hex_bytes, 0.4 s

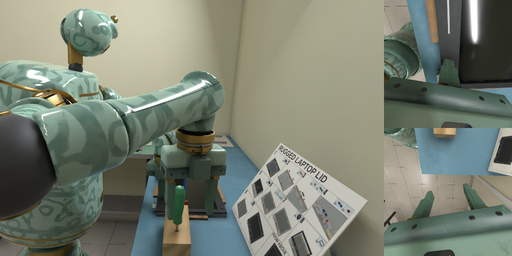R 15 252 442, 1 100 0, 95 -1 32, 66. L -79 448 885, 1 100 0, 98 -1 -18, 0. Base. Camera 488, 2 21 98, 100 -7 0

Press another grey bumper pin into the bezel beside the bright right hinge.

80080080080080080066C7FF802791800800800FF3800800800
